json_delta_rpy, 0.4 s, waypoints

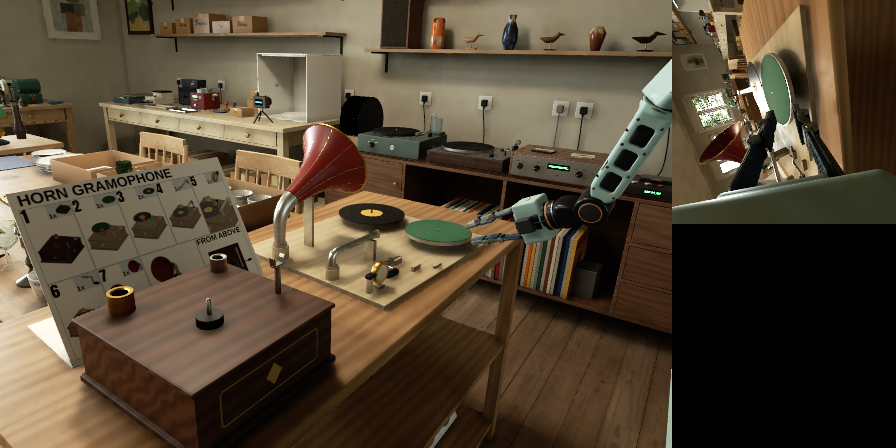R 526 -350 878, 88 -16 -45, -46 -4 -89, 30. Base. Camera 174 780 1291, 54 -78 -33, -82 -57 2

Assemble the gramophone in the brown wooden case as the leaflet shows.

{"arm": {"position": {"x": -31.4, "y": -25.6, "z": -16.9}, "rotation": {"roll": 3.8, "pitch": -14.4, "yaw": 1.6}}, "base": {"forward": 0.1, "left": 0.0, "turn_left": 0.0}}
